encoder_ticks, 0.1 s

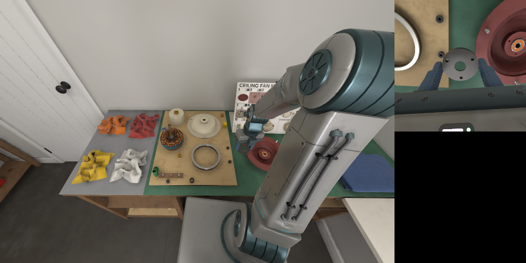R joints 12 15 9 132 -4 33 -14, 416 -26 122, 0 0 -100, 24 -97 0, 62. Torso joints 530. Base. Camera 0 159 717, 64 7 -77, 10 -99 0
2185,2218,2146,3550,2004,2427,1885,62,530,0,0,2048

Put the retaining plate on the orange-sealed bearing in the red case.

2275,2239,2156,3513,1995,2445,1792,56,530,0,0,2048
